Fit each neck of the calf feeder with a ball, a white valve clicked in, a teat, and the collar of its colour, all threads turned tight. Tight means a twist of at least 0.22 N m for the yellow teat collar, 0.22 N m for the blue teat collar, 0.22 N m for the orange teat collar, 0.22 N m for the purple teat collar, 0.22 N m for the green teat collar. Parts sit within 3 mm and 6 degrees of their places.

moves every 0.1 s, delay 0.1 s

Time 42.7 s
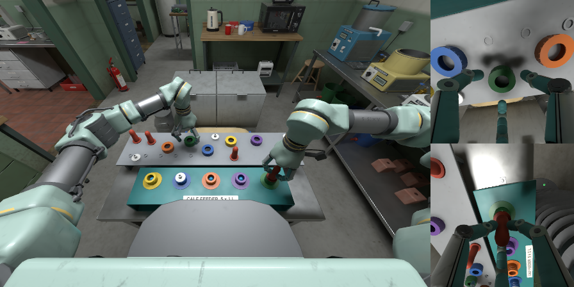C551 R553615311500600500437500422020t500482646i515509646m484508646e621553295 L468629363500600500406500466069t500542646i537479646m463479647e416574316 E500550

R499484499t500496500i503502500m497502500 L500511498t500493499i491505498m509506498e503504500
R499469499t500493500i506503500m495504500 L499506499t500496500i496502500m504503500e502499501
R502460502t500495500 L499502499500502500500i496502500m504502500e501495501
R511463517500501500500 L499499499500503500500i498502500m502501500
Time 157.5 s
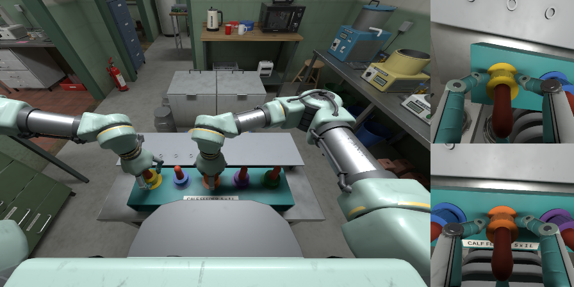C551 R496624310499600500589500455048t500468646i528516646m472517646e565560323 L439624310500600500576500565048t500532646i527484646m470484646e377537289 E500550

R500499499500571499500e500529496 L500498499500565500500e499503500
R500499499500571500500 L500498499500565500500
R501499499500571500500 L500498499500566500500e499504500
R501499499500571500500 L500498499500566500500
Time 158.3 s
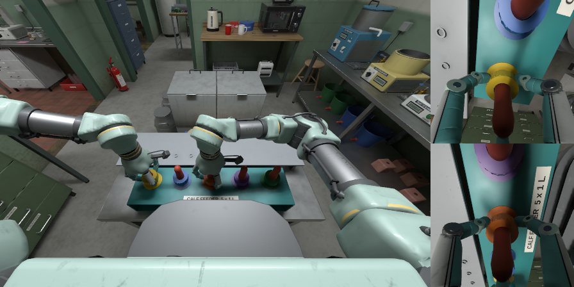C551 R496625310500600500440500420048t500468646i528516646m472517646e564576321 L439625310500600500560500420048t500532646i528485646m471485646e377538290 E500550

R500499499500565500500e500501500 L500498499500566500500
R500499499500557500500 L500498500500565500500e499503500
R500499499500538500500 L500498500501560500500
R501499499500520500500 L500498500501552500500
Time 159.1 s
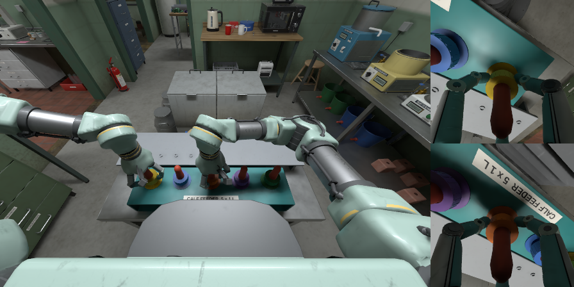C551 R496625310500600500400500491048t500468646i528516646m472517646e564578320 L439625310500600500451500413048t500532646i529485646m472484646e378536290 E500550

hold
R500498499500499500500t500513496i483491494m515490495 L500498499500498500500t500487496i483509494m516509495
R500498499500497500500t500504499i494497499m505497499 L500498499500496500500t500496499i494503499m505503499
R500498499500493500500t500499500i501500500m499500500 L500498499500492500500t500501500i501500500m499500500
R501499499500486501500t500498500i502501500m499501500 L501499499500485500500t500502500i501499500m498499500
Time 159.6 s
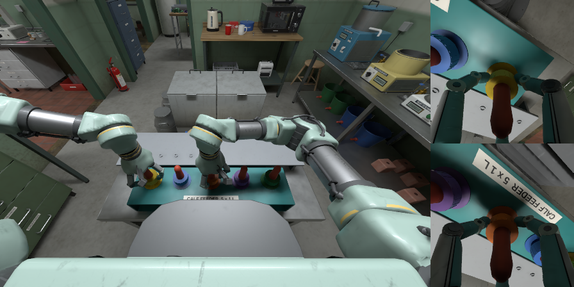C551 R496625310500600500401500490049t500467646i528516647m472517646e564578321 L438625310500600500451500413049t500532646i529484647m471483646e378536290 E500550

R501499499500469501500t500497500i503501500m498502500 L501499499500469500500t500503500i502498500m497499500
R501499499500451501500t500497500i503502500m498502500 L501499499500452500500t500503500m497499500
R501498499500439500500 L501498499500440501500i501498500m498499500
R501498499500434500500i502501500m498501500 L501499499501435501500t500502500i501499500
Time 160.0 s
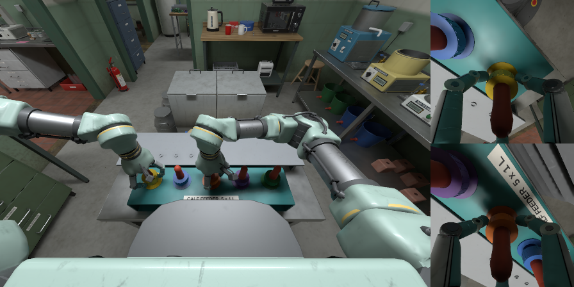C551 R496625310500600500405500468055t500464647i531517647m470518646e565575321 L439625310500600499471500404055t500535646i532483647m469482646e377538290 E500550

R501498499500433500500t500499500 L501499499501433500500i501499500m499499500
R501499499500433500500 L501499498500433500500t500502500
R501499499500433500500m499500500 L501498498500433500500
R501499499500433500500 L501498499500433500500
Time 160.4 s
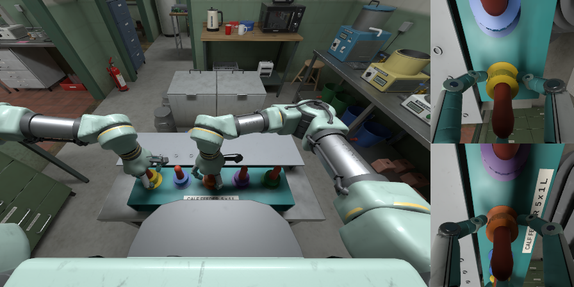C551 R496625310500600500462500407059t500462647i533519647m468519646e565566323 L439625310500600500553500415059t500538646i533482647m467481646e375544289 E500550

R501499499500433500500i500501500 L501499499500433500500e499513499
R501499499500433501500 L501499499500433500500
R501498499500432501500 L501499499500433500500
R501498499500432500500 L501498499500434501500i500499499
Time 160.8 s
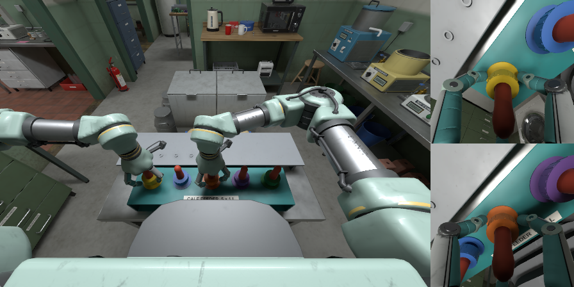C551 R496625310500600500539500408060t500462647i533519647m467519646e564557324 L439625310500600500597500478060t500538646i533482647m467481646e374548288 E500550

R501498498500432500500 L501499499500434501500
R501499498500433500500 L501499499500433500500i500499500
R502499499500433500500 L500499499501433500500
R501499499500433500500 L501498499501433500500e500510499
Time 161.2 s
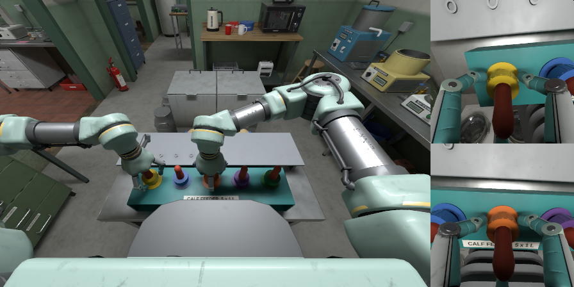C551 R496624310500600500593500463060t500462647i533519647m467519646e563549324 L439625310500600499585500552060t500538646i533481646m467481646e374553287 E500550

R501499499500432500500 L501498498500433501500
R501499499500432501500 L501498499500433500500
R501498499500433501500 L501499499500433500500
R501498499500433500500 L501499499500433500500
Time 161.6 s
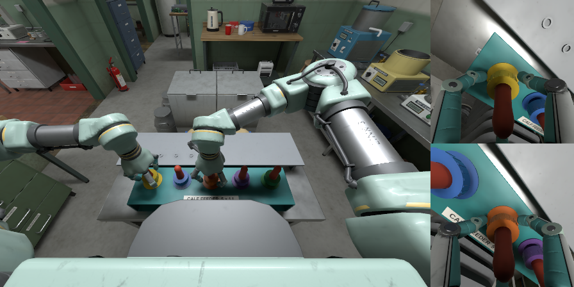C551 R496625310500600500591500541060t500462647i533519647m467519646e561542323 L439625310500600500523500597061t500538646i533481647m467481646e373557286 E500550

R501498499500433500500 L501499499500434500500
R501499499500432500500 L501499499500434500500
R501499499500432500500 L501499499500433500500
R501499499500433500500 L501499499500434500500
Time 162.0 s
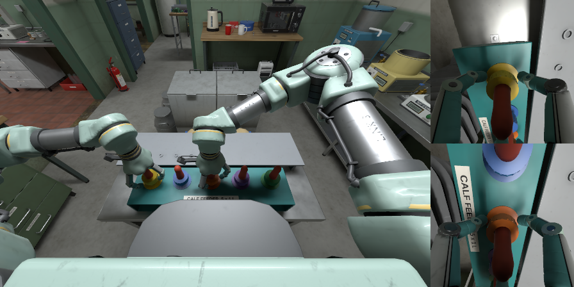C551 R496624310500600500545500589060t500462647i533519647m467519646e559536323 L439625310500600500457500590061t500538646i533481647m467481646e373562285 E500550

R501499499500438500500 L501499499500439501500
R501499499500446500500 L501498499500447501500
R501499499500464500500 L501498499500464500500
R501499499500481500500 L501498499500481500500
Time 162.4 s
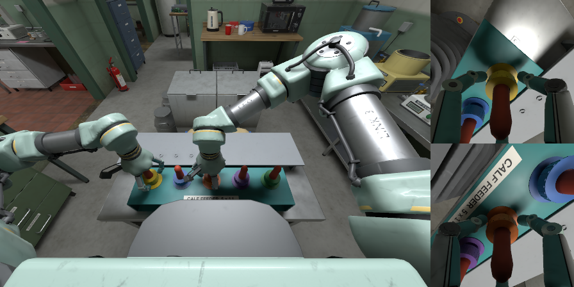C551 R496625310500600500464500593060t500462647i533519647m467519646e557531322 L439625310500600500405500530061t500538646i533481647m467481646e373567285 E500550

R501499499
L501499499
hold
hold
